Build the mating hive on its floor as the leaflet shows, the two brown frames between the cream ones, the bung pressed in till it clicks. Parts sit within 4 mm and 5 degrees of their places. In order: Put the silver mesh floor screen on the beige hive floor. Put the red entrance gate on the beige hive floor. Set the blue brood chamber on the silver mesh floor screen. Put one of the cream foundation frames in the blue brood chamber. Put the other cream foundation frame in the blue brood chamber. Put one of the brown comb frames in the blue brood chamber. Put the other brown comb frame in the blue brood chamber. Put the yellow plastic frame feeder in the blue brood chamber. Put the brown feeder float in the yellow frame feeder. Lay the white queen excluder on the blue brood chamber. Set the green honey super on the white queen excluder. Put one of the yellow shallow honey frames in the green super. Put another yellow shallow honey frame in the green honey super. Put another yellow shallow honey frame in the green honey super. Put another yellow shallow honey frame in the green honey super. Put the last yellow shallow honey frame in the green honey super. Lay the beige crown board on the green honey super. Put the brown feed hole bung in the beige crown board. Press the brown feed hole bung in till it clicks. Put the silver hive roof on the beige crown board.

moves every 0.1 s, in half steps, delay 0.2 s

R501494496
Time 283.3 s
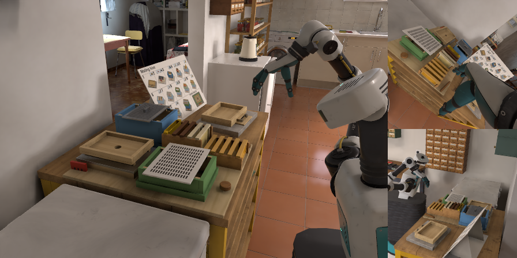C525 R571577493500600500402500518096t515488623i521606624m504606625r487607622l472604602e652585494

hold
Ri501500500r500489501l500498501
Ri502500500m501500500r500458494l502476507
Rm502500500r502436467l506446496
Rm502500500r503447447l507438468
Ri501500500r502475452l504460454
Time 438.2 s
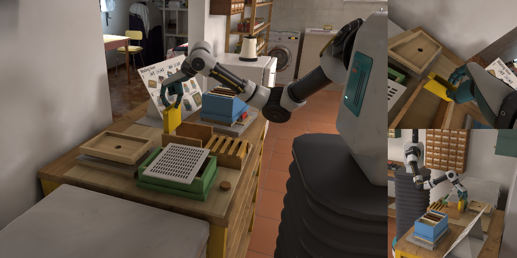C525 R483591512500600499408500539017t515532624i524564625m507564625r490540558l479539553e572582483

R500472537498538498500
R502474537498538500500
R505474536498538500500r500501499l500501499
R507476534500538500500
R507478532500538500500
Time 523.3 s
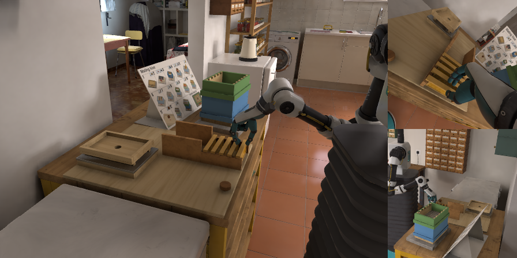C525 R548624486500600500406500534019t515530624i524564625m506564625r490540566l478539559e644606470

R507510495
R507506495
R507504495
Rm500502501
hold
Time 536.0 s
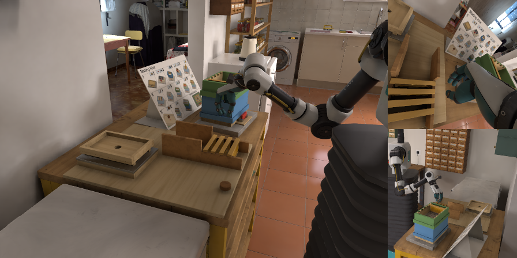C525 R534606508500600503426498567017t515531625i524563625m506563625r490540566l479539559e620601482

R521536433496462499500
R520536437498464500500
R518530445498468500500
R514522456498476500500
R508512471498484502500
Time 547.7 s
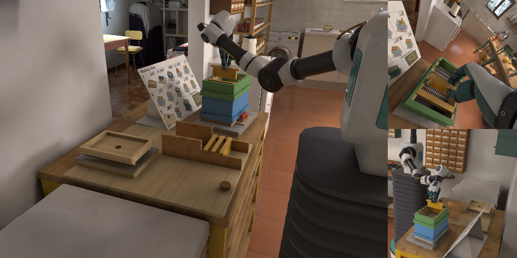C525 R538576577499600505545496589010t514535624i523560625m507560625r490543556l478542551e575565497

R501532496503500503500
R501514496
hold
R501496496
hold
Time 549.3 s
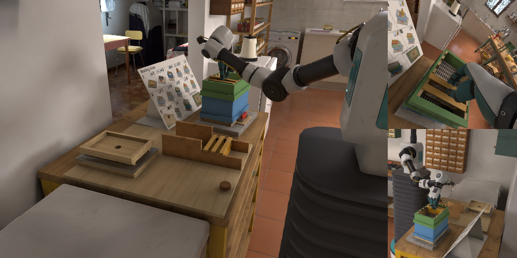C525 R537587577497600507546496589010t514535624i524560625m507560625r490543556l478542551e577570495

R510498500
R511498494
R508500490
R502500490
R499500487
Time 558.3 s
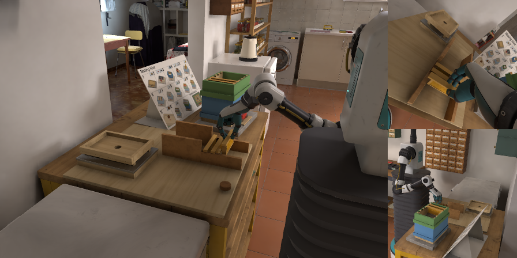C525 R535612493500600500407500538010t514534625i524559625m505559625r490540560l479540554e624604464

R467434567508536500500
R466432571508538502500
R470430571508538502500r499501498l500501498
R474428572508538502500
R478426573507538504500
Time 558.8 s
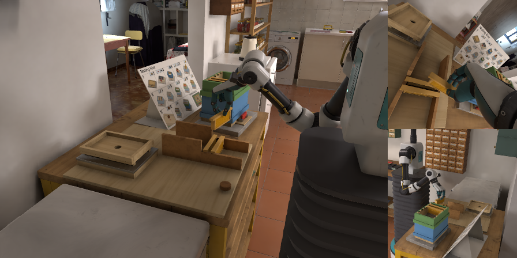C525 R528597509500600505422497563010t514534625i524560626m505559625r490541557l479541552e604601472

R483428572507540504500r500502499
R484432572507540504500
R489436571505538503500
R495438572503538503500
R501444574503540505500
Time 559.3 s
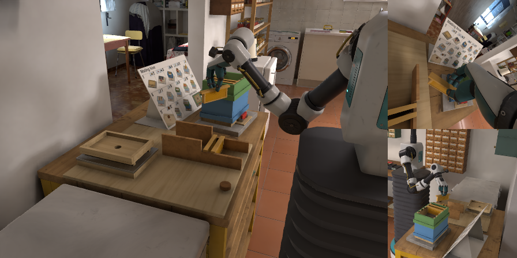C525 R523580529500599510449491585010t514534625i524560626m505559625r490543556l478542551e586591480

R502452574501540504500
R507460573500538502500
R513466574500538502500
R517476573500538502500
R521482572498538502500
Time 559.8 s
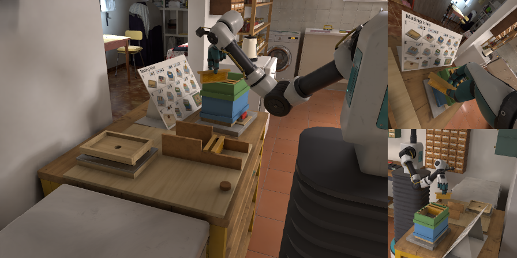C525 R524569549501600509481491598010t514534625i524560626m505559625r490543556l478542551e576578488

R524490571498538502500
R528496571498540502500
R530504568496540501500
R535508567496538501500i497485494
R538512561496538501500
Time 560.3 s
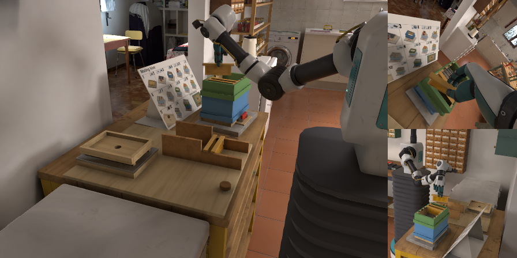C525 R531568568502600505516495599010t514534625i524560626m505559625r490543556l478542551e573566495

R539514557497536503500
R535512548497532503500
R527508535498524502500
R517502518500516502500
hold
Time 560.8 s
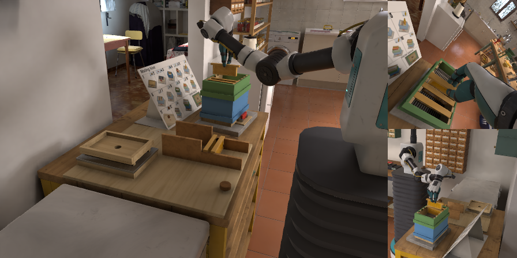C525 R539572582501600500544500590010t514534625i524559626m505559625r490543556l478542551e571556499

hold
R503496497
hold
hold
R501496496
hold
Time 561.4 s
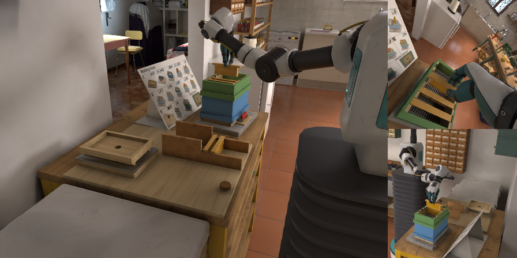C525 R540572584501600500547500588010t514534625i524559626m505559625r490543556l478542551e571555500

hold
hold
hold
R505494495
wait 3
R508506500502496498500
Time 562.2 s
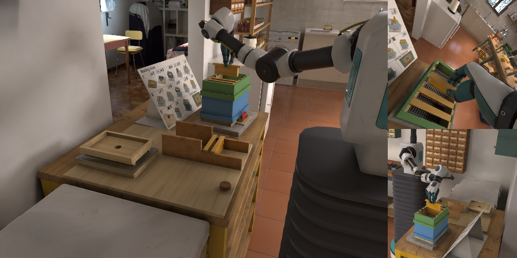C525 R540572583501600500547500588010t514534625i524559626m505559625r490543556l478542551e571555500

R514520503502494498500
R514538503502496498500
R508548502
R504546499
R501534496
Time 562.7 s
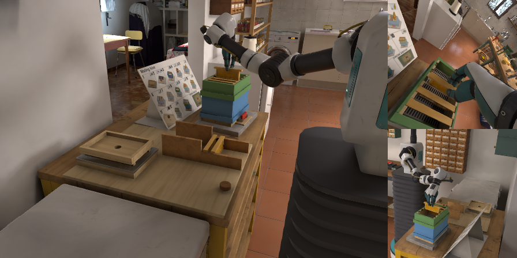C525 R542580585502600501545498589010t514534625i524559626m505559625r490543556l478542551e575560500

R501516494
hold
hold
hold
hold
Rt503528488i497484494m501487494
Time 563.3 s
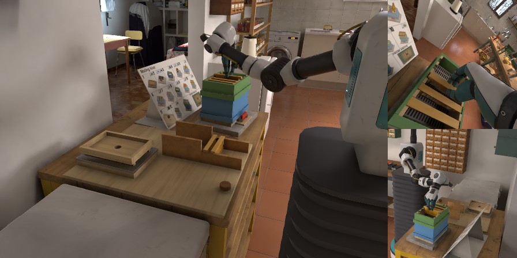C525 R542585584502600502545498589010t514534625i524559626m505559625r490543556l478542551e576563499

hold
hold
R495498495
R489500494i498485494m498488494
R491502494
R497504495
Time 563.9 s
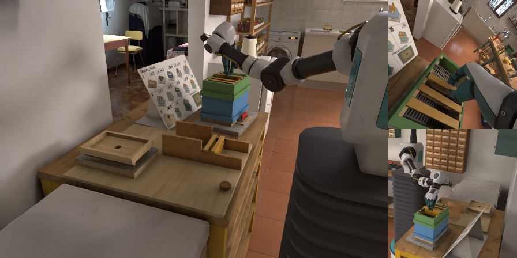C525 R541585584502600501545498589010t513534625i523559625m508560626r490543556l478542551e575562499

R504502501
R505502503
R507502506t506528488m499487494
R509502506
R512504501
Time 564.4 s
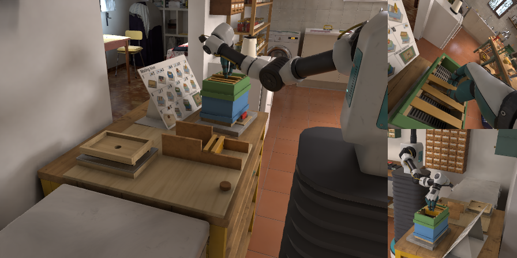C525 R541586585501600502545498589010t513534624i524558625m507560625r490543556l478542551e575562499

R511504494
R508506490
R504506489
R501506488
R499506487
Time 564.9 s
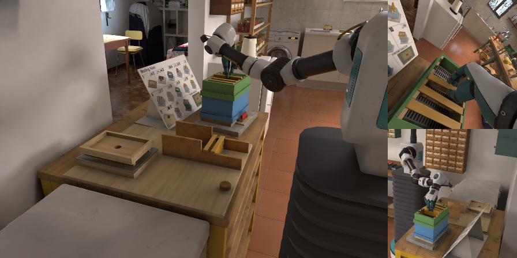C525 R542586585501600502545497589010t514534624i524559625m507560625r490543556l478542551e577563499

R500506492
R500508498
R498508500
R496508499t507528488
R496510499
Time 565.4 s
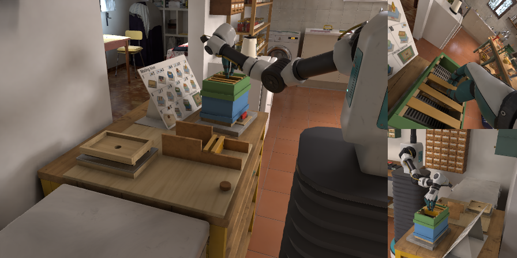C525 R542586584501600502545498589010t513534624i524559625m507560625r490543556l478542551e576563499

hold
hold
R495514503
R494518507
R494516501
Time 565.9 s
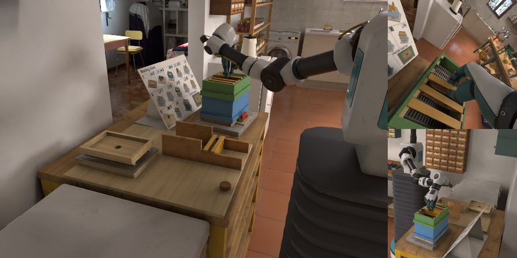C525 R542586585501600502545497589010t514534624i524558625m507559625r490543556l478542551e575562499

R493512492
R492512488
R493512486
R497510483
R504510482
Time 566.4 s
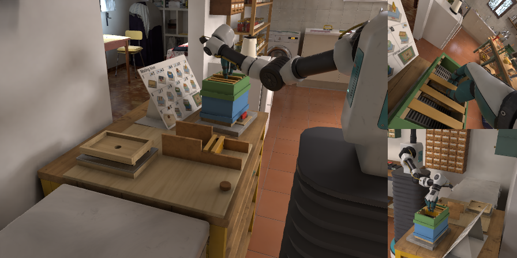C525 R541587585501600503545497589010t515534624i524559625m507560625r490543556l478542551e575562499

R506510491
R508504502
R509502504
R509502506
R504504501
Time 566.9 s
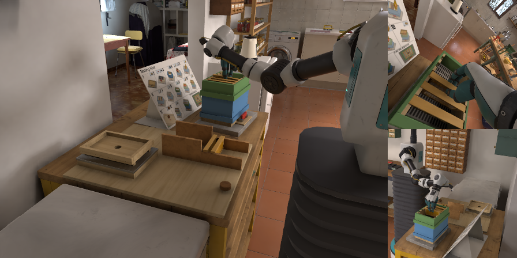C525 R542588584501600502544498590010t517534624i524559625m507559625r490543556l478542551e576564499

R497500495t502528489
R495496493
R495498495
hold
hold
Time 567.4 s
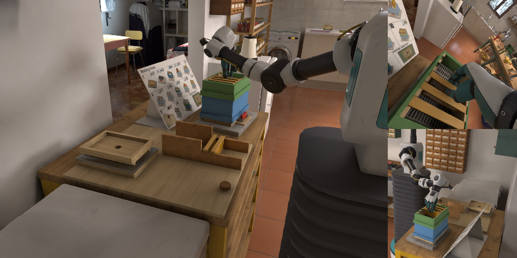C525 R542589585502600502545498589010t516534625i524559626m507559625r490543556l478542551e576564498

hold
Rt502522492i497488495m499491496
Rt501508498i499496499m500497499
Rt500499500i500501500m500501500
Rt500497500i501503500m500503500
Rt500495500i500505500m500505500
Rt500495500m500505500r500498504l500499504
Rl500499503
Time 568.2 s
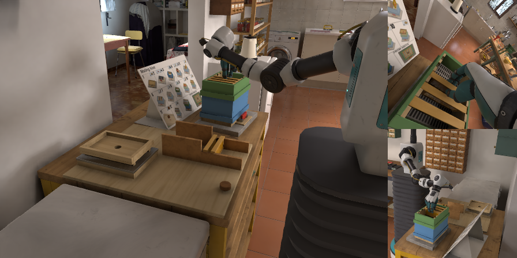C525 R541589585502600502545498589014t516533625i524562626m507562625r490543556l478542551e575563498

Rt499495500m499500500r500498507l501498506
R501494496t499495500i500499500m500499500r500500504l500500503
R501478496t499494500r500500503l500500503
R499460494500498500500r500500502l500500502
R490450481500490498500r500500502
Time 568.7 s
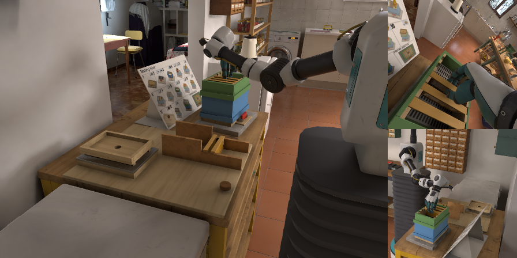C525 R541589585501600501545498589019t515531624i523565626m506565625r490541562l478540556e575563498

R479452465500478498500r500500502
R470464451500470498500t500502501r500500502l500500501
R467474444500464500500
R468482438500460500500t500503500r500499501
R471486436502460500500
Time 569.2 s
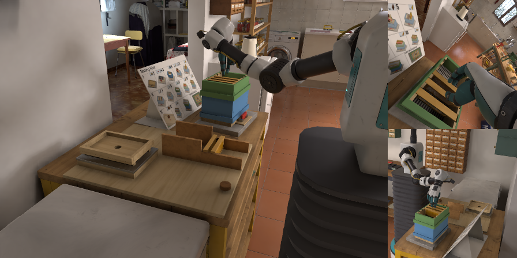C525 R536579578502600502530498595022t515527624i523564626m507565625r490541565l478540558e576566497

R473492433502462498500l501499501
R476498431500460498500
R478504430500460498500
R483508429500460500500
R483516425500462500500
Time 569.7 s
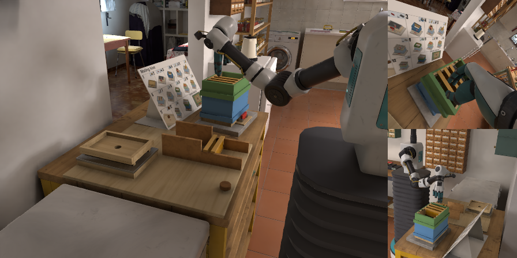C525 R528578562502600504494496600020t515529624i523564626m507565625r490540566l479539560e581577493

R485520425500462498500
R488526422500460498500
R490530422498460498500
R493536419497460497500
R495540419497460497500
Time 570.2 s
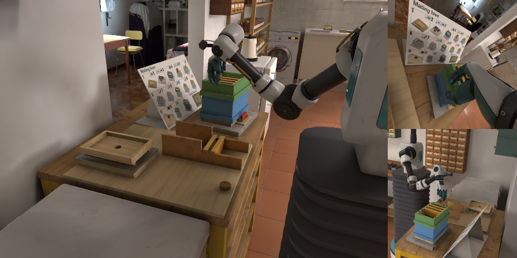C525 R524585541502600506457496590020t515529624i523564626m507565625r490540566l479539560e589587487

R499544418496462499500
R502548416496462499500
R504552417496460499500
R505554417496460499500
R506556415494460499500
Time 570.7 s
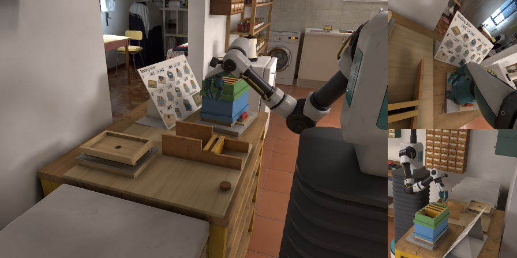C525 R523596522502600504431498572020t515529624i523564626m507565625r490540566l479539560e599597477

R508556416494462501500
R509558418496462501500
R510558422496464501500
R509546439498472502500
R507534457498480502500
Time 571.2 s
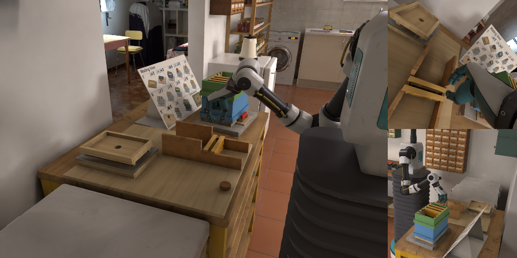C525 R525611501501600502410501544020t515529624i523564626m507565625r490540566l479539560e611605464

R503516476498490502500
hold
R498498498
R498498498500500500500
hold
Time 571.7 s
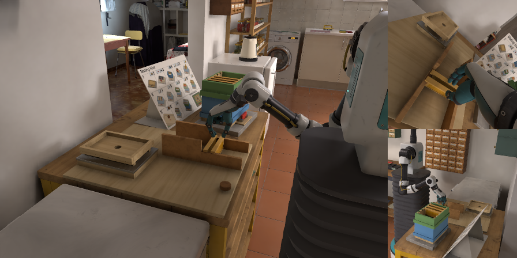C525 R527618494500600500406500533020t515529624i523564626m507565625r490540566l479539560e614606460

hold
hold
hold
R500498500
R498500502
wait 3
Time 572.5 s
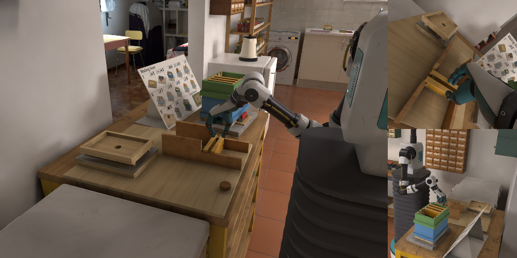C525 R526618494500600500406500533020t515529624i523564626m507565625r490540566l479539560e614606460

R501514496
R503530495500502500500
R505538495
R505532495
R505520495
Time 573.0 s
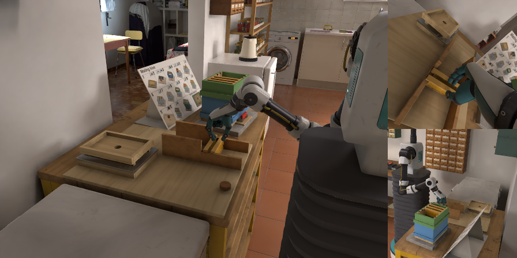C525 R527623494500600500406500534020t515529624i523564626m507565625r490540566l479539560e616607458

R507510495
R507504495
R505504497
hold
Rm499502500
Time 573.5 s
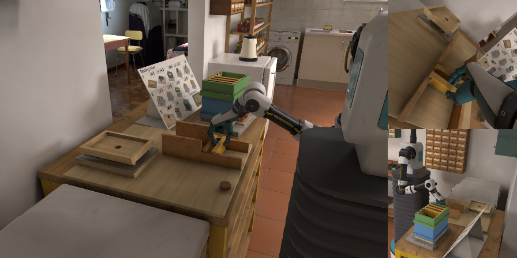C525 R529626493500600500406500534019t515529624i523564626m507563625r490540566l479539560e619607456

Rm499502501
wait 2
Rt500504500i500494499m500496500
hold
Rt500504500i500494500m500495500
Rt500499500i500501500m500495500
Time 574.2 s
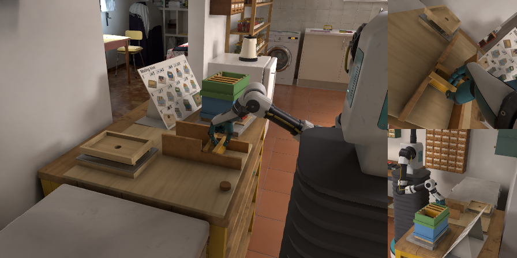C525 R529626493500600500406500534014t515531624i524560625m506561625r490540566l479539560e619607456

Ri500501500m500495500
Rt501507499i499496499m500498499
Rt502519494i499491497m500495497r500500498l500500498
Rt503528489i498486495m500491494r500500497
R498488498t503528489i498487495m500489494l501500497
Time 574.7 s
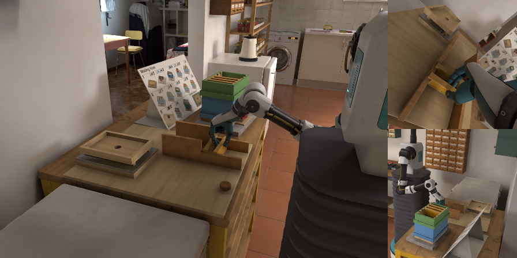C525 R529626493500600500406500534012t515532625i523559625m506558625r490540566l479539559e619607456

R498472498i497486495m499488494r500500497l501501497
R498448500r500500497
R498428500l501500498
R493414513500508498500r500500497l500500498
R489410534502520498500
